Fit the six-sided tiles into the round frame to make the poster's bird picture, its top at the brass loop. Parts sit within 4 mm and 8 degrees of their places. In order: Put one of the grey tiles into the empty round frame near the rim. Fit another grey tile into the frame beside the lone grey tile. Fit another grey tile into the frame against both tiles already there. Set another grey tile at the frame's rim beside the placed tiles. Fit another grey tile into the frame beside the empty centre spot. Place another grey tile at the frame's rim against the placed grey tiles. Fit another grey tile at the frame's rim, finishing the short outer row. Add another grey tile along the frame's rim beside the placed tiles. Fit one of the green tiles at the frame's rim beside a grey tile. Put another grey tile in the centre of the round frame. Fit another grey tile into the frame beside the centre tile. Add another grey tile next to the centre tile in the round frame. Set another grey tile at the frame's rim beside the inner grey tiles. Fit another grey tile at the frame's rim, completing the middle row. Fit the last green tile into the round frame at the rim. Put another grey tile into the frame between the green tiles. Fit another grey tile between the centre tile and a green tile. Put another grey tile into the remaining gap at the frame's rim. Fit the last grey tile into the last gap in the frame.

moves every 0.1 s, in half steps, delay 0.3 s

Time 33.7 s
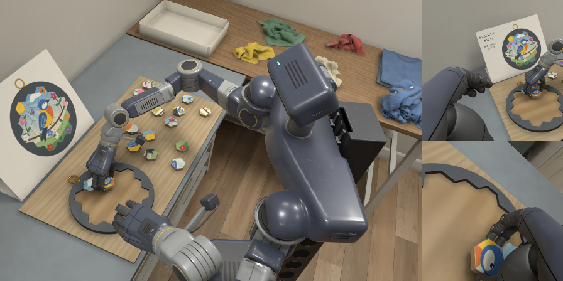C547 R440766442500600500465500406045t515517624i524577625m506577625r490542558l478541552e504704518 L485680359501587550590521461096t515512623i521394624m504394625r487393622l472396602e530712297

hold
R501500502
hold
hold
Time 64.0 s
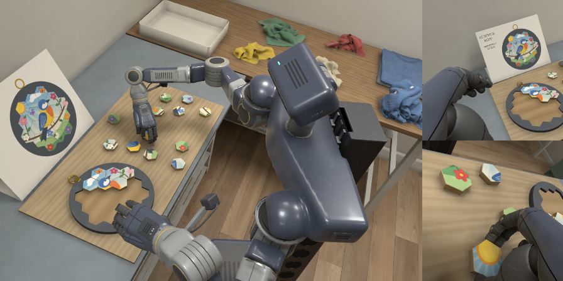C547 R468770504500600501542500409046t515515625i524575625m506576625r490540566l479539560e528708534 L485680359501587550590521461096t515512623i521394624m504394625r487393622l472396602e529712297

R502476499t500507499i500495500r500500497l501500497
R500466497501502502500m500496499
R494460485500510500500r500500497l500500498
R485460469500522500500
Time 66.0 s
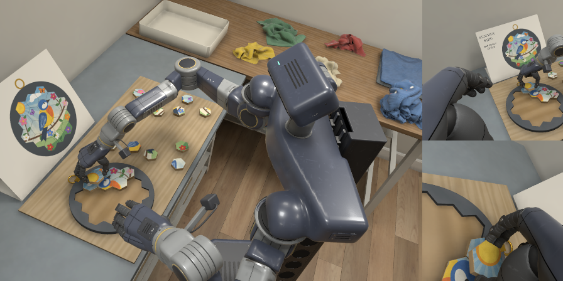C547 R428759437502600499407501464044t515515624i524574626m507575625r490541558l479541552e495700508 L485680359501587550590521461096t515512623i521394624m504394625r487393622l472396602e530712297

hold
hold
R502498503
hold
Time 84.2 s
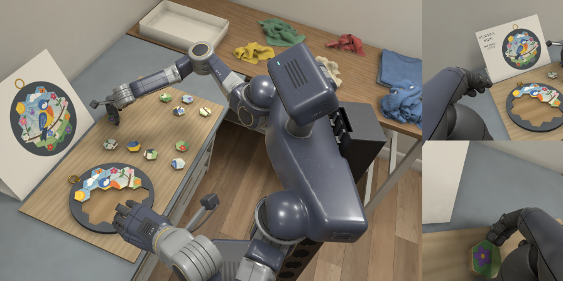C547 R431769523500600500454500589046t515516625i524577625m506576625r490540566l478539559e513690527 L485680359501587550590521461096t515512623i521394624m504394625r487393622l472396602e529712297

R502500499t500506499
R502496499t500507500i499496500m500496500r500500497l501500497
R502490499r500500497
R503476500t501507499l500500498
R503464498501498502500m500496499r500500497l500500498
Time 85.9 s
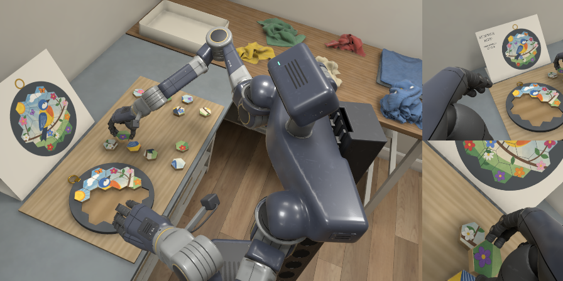C547 R449758485500600501400500509044t514515624i524575625m506575625r490542558l478541553e527677535 L485680359501587550590521461096t515512623i521394624m504394625r487393622l472396602e529712297

R549500390497416500500
R550502392498418501500
R546508400498424501500
R538512410499432498500
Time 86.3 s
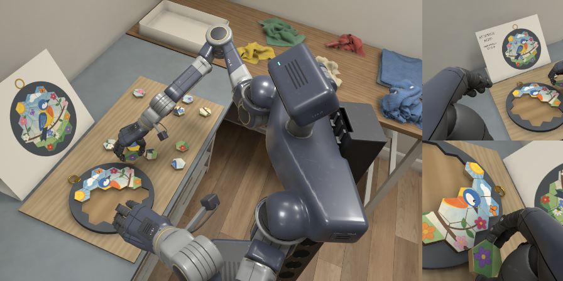C547 R460758461500600500414500448044t514516624i524575625m506575625r490542558l478541553e523675532 L485680359501587550590521461096t515512623i521394624m504394625r487393622l472396602e529712297

R531514433499448498500
R523514456500466500500
R514508478498482501500
hold
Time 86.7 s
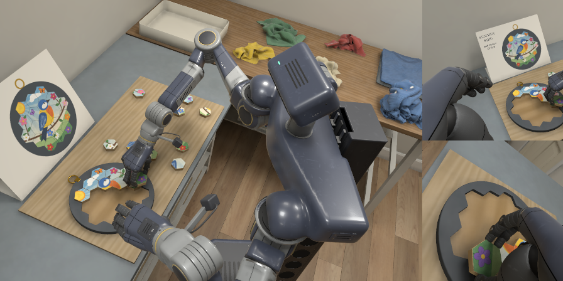C547 R469760440500600500453500412044t515516625i524575626m506575625r490542558l478541553e513682527 L485681359501587550590521461096t515512623i521394624m504394625r487393622l472396602e529712297

R501500502
hold
hold
hold
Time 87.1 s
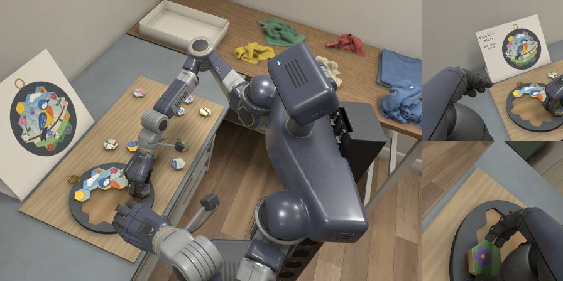C547 R471762436500600499464499407044t515516625i524575626m506575625r490542558l478541553e512685527 L485680359501587550590521461096t515512623i521394624m504394625r487393622l472396602e529712297

R502502499501502502500
R503506498
R503510498501500502500
R500512500501500502500e491500491
R498508501
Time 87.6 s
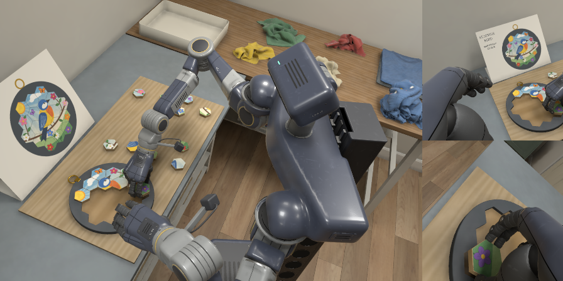C547 R471762436499600500463499407044t515516625i524575626m506575625r490542558l478541553e511685526 L485680359501587550590521461096t515512623i521394624m504394625r487393622l472396602e529712297

R497506502
R497506502
R501510502
R504508499
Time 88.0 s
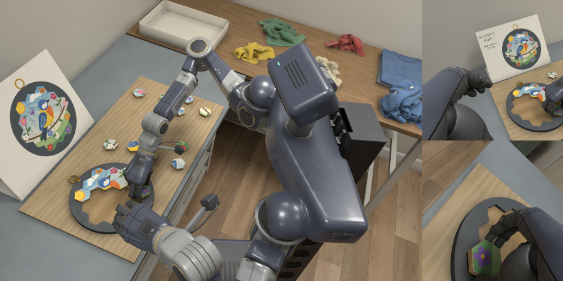C547 R470765435499600500463500407044t515516625i524575626m506575625r490542558l478541553e510685525 L485681359501587550590521461096t515512623i521394624m504394625r487393622l472396602e529712297

R506506501
hold
R503500500
hold
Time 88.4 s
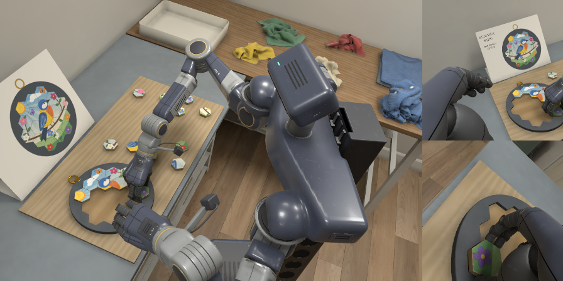C547 R470767436499600500463500407044t515516625i524575626m506575625r490542558l478541553e510686525 L485680359501587550590521461096t515512623i521394624m504394625r487393622l472396602e529712297

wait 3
Rt502507499
R504500502
hold
hold
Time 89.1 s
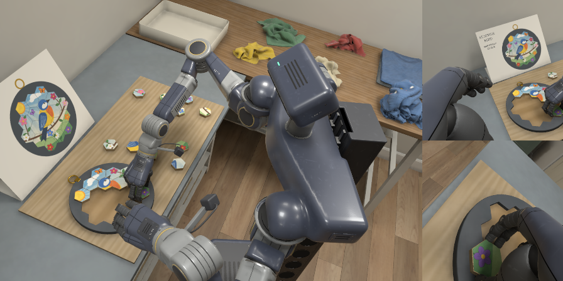C547 R470767436499600500463500407044t515516625i524575626m506575625r490542558l478541553e510686525 L485681359501587550590521461096t515512623i521394624m504394625r487393622l472396602e529712297

Rt501505499i500497499m500497499
R503498500t500502500i500499500m500499500
R503496500t500499500i500501500m500501500
R503494500t500498500i500502500m500502500
R501484502t500497500i500503500m500503500
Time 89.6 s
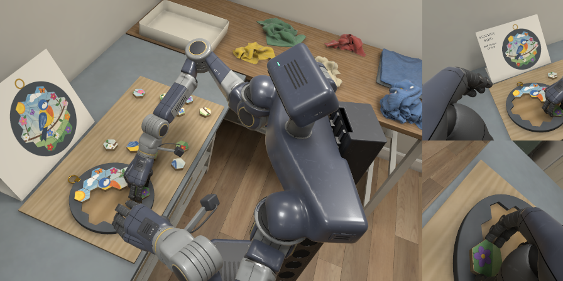C547 R470767436499600500463500407045t515516624i524575625m506575625r490542558l478541553e510686525 L485681359501587550590521461096t515512623i521394624m504394625r487393622l472396602e529712297

R501472502500502500500t500496500i500504500m500504500
R500468507500510500500t500489500i500512500m500512500r500500502l500498502e507468502
R497470517500522500500t500485500i500517500m500517500l500498503
R492478530500540500500t500488500r500499506l500499502
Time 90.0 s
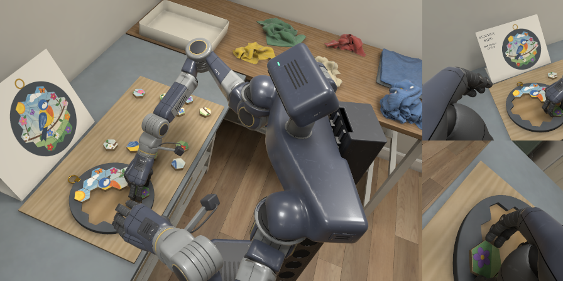C547 R470765436499600500463500407050t515513624i524578626m506578626r490542558l478541553e511685526 L485680359501587550590521461096t515512623i521394624m504394625r487393622l472396602e529712297

R492486540499554498500l500500502e526472516
R491492549499566498500r500501503l501500502e534520527
R487496554500576500500r500500502e534554530
R484498559498582501500r500500502l501500502e528560522
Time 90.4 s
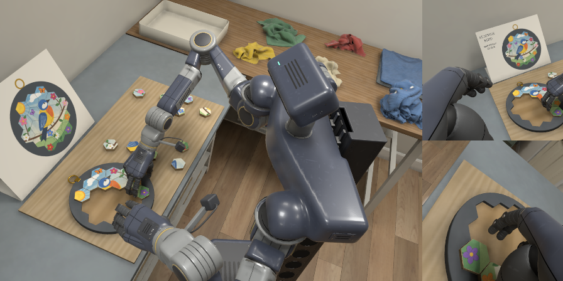C547 R469759441499600501443500418081t515499624i524595626m506595626r490541562l478540555e515676528 L485681359501587550590521461096t515512623i521394624m504394625r487393622l472396602e529712297

R482498560498582501500r500499502e515552511
R484500559500582500500l500500502e500540503
R485500558500582500500e489532495
R487500557500580500500e481532487
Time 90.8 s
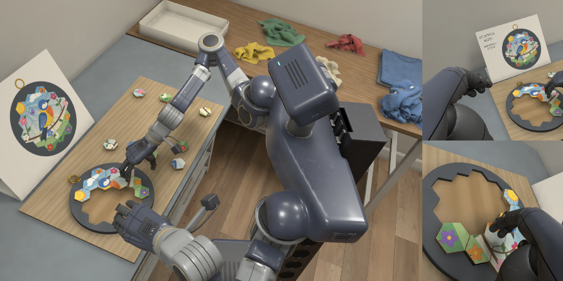C547 R466758453500600500408500461083t515498624i524596626m506596626r490541565l479540558e522687533 L485681359501587550590521461096t515512623i521394624m504394625r487393622l472396602e529712297

R485500558502580499500e471528481
R485500558502582499500e466518480
R487502557500582497500e464512477
R487502557500580497500e465506476
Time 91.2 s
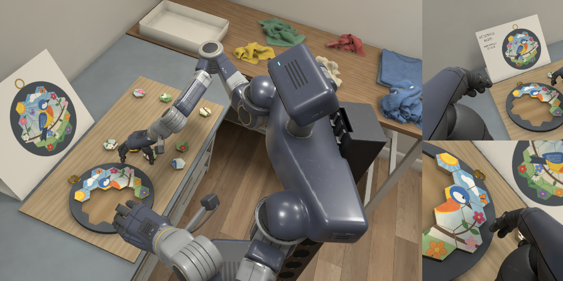C547 R462758465499600499402499521083t515498624i524596626m506596626r490541566l478540559e519694531 L485680359501587550590521461096t515512623i521394624m504394625r487393622l472396602e529712297

R487504557502580499500e468510476
R487510554502574499500e474522477
R488516548500566500500e480526480
R493518538500550500500e487522485
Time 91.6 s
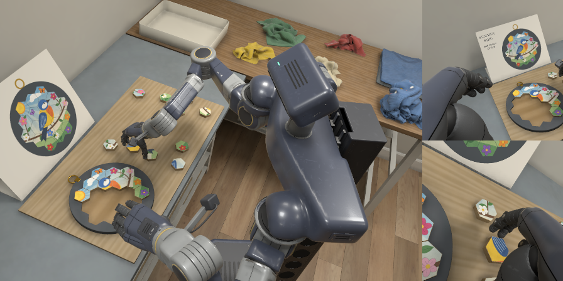C547 R459759478500600499433500574083t515498624i524596626m506596626r490541566l478540559e512696527 L485680359501587550590521461096t515512623i521394624m504394625r487393622l472396602e529712297

R496518525500534500500e489516488
R499512513500518500500
hold
hold
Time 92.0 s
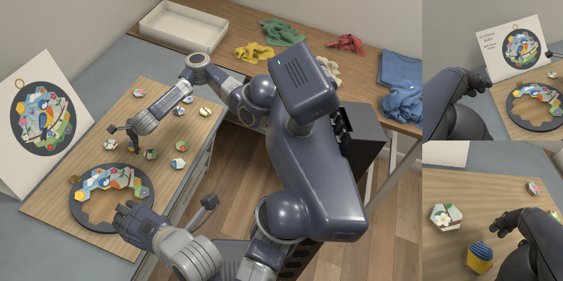C547 R456762487500600499471501596083t515498624i524596626m506596626r490541566l478540559e510701524 L485681359501587550590521461096t515512623i521394624m504394625r487393622l472396602e529713297

hold
R500514500502502499500t500508500i500493500m500493500
R500528500502504499500t500512500i500489500m500488500
R500528500t500512500i500489500m500488500
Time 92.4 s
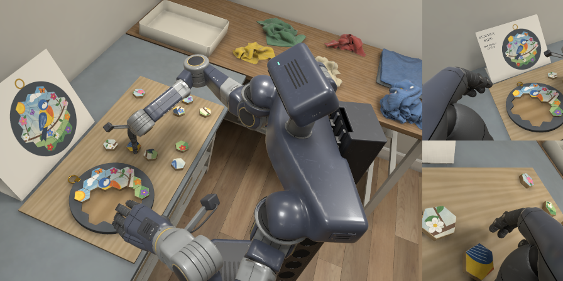C547 R456763488500600499476500597083t515498624i524596626m506596626r490541566l478540559e509701524 L485680359501587550590521461096t515512623i521394624m504394625r487393622l472396602e529712297

R503522500500502500500t500511500i500489500m500488500
R503514500t500511500i500489500m500488500
R503508500t500501500i500497500m500499500
Rt501504499i499498499m500498499r500500499
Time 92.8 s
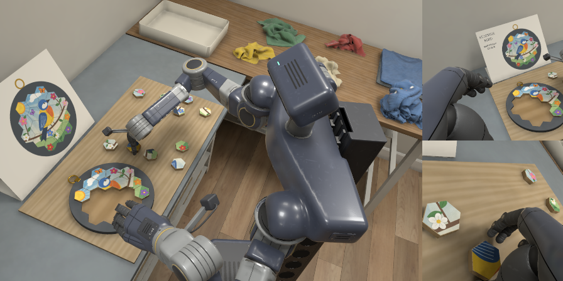C547 R456769488500600500478500598057t515511624i524583626m506582626r490541566l478540559e509705522 L485681359501587550590521461096t515512623i521394624m504394625r487393622l472396602e529712297

Rt501506499i499498499m500497499r500500497l501500497
Rt501507499i499496499m500495499
R500498500t500506500r500500497
R500494500r500500497l500500498
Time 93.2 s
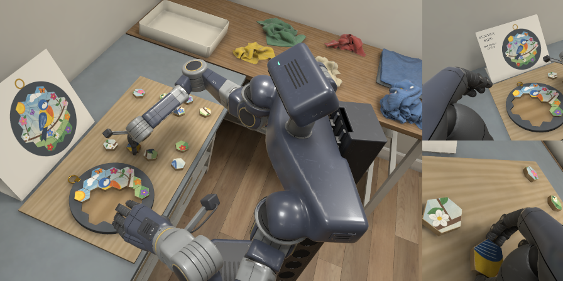C547 R456770488500600500478500598046t515517624i523578625m506577625r490541565l479540558e509706522 L485680359501587550590521461096t515512623i521394624m504394625r487393622l472396602e529712297

R503488500i500497500m500496499l500500498
R503478500t500507499i500496500r500500497l500500498
R502466499r500501497l500501498e496480501
R499460488500492500500e492472499
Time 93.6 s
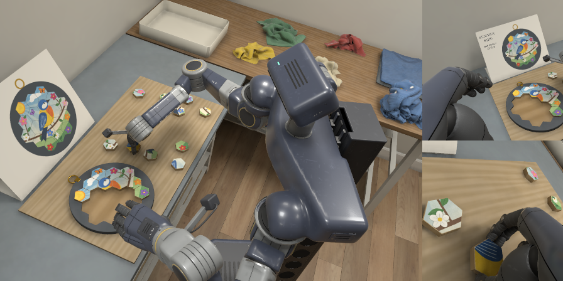C547 R456769488500600500478500598045t515517624i523577625m506576625r490540561l479540555e509705522 L485681359501587550590521461096t515512623i521394624m504394625r487393622l472396602e529712297

R497460472500478500500e486460495
R493470450500462500500e479452488
R489478431500446500500r500501499l500501499e477462482
R486488413500434500500e477476482
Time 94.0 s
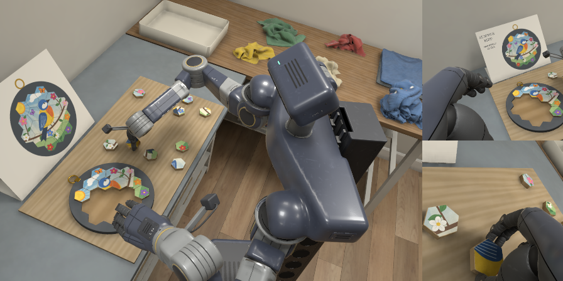C547 R455761485500600500471500596044t515517624i523576625m506576625r490541558l478541553e507699522 L485680359501587550590521461096t515512623i521394624m504394625r487393622l472396602e529712297

R486496406500428500500
R485498402500426500500
R485496402498424501500
R487502403498424501500
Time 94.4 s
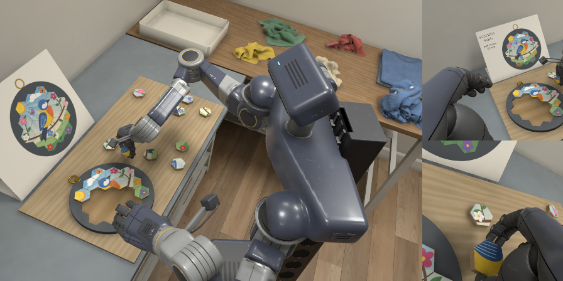C547 R452759468501600501431500572044t515517624i523576625m506576625r490542558l478542552e502693518 L485681359501587550590521461096t515512623i521394624m504394625r487393622l472396602e529713297

R487504403497426500500e485498483
R487508411497432500500e484500477
R488512422498440501500e485502479
R490516443498454501500
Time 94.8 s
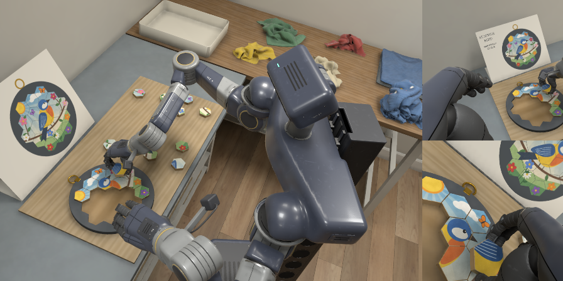C547 R449759446501600501403500523044t515517624i523576625m506576625r490542558l478542552e498693514 L485680359501587550590521461096t515512623i521394624m504394625r487393622l472396602e529712297

R495514462498468501500
R499510481498484501500
hold
hold
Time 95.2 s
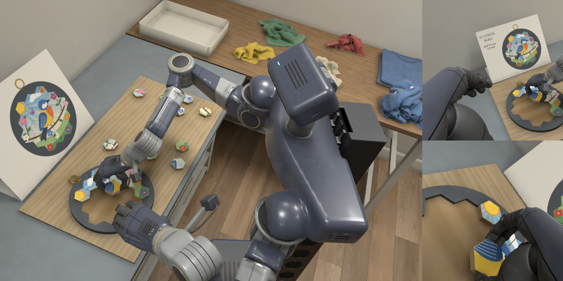C547 R446762432500600501401500487044t515517624i523576625m506576625r490542558l478542552e496693510 L485681358501587550590521461096t515512623i521394624m504394625r487393622l472396602e529712297

hold
R501498502
hold
R500504503499498498500
R500508503
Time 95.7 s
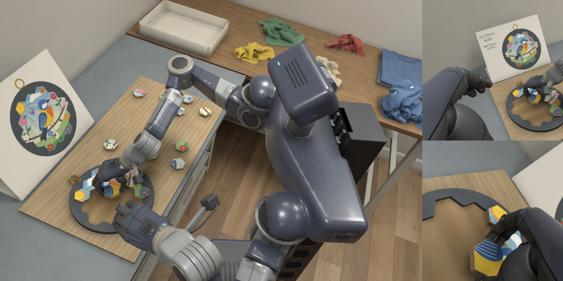C547 R446762431500600501401500485044t515517624i523576625m506576625r490542558l478542552e496694510 L485681359501587550590521461096t515512623i521394624m504394625r487393622l472396602e529712297

R501512502
R501514502
R502516503
R502516503
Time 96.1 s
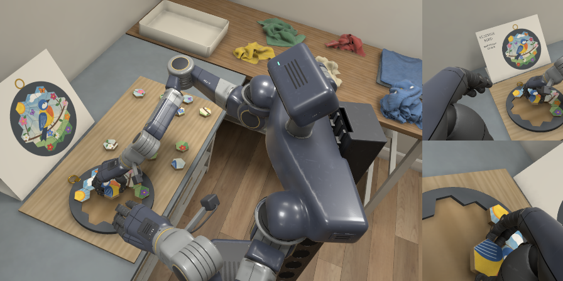C547 R446764432500600500401500484044t515517624i523576625m506576625r490542558l478542552e496695510 L485680359501587550590521461096t515512623i521394624m504394625r487393622l472396602e529712297

R502512503
R502506503
R503502500
R503500500
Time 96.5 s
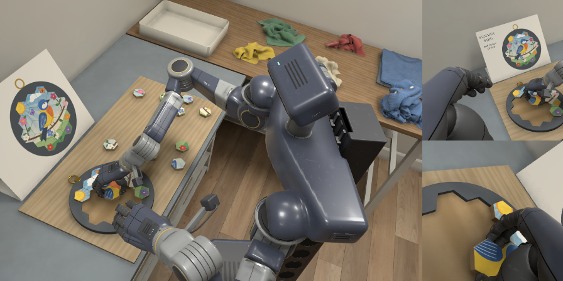C547 R446767432501600500401501484044t515517624i523576625m506576625r490542558l478542552e496697510 L485681359501587550590521461096t515512623i521394624m504394625r487393622l472396602e529712297

hold
hold
hold
Re508532504
Re519570506
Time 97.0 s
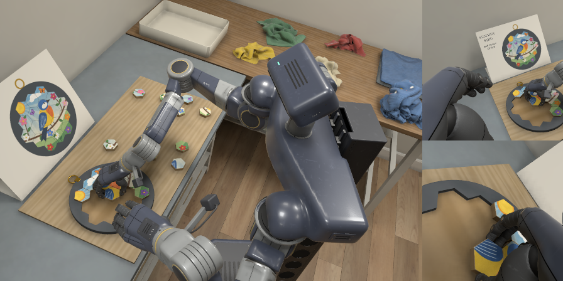C547 R446768432500600500401500484044t515517624i523576625m506576625r490542558l478542552e496698510 L485681359501587550590521461096t515512623i521394624m504394625r487393622l472396602e529712297

Re525584504
Re528584497
Re529584489
R500498500500500500500e531582482
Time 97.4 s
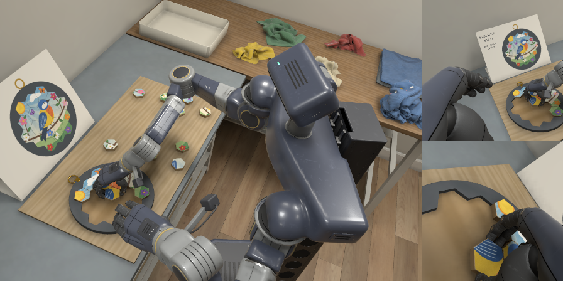C547 R446768432501600500401501484044t515517624i523576625m506576625r490542558l478542552e500709511 L485680359501587550590521461096t515512623i521394624m504394625r487393622l472396602e529712297

Re533580474
Re532576469
Re533572464
Re533566461
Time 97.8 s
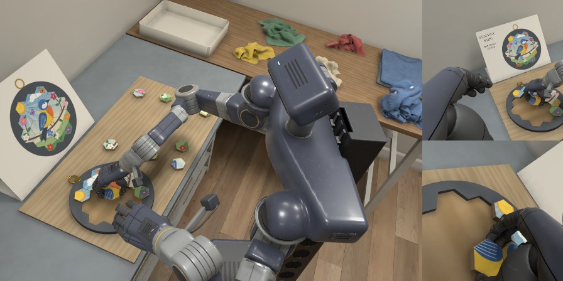C547 R446768432501600500401501484044t515517624i523576625m506576625r490542558l478542552e506727507 L485680359501587550590521461096t515512623i521394624m504394625r487393622l472396602e529712297

Re533560456
Re532554452
Re531548450
Re530542449
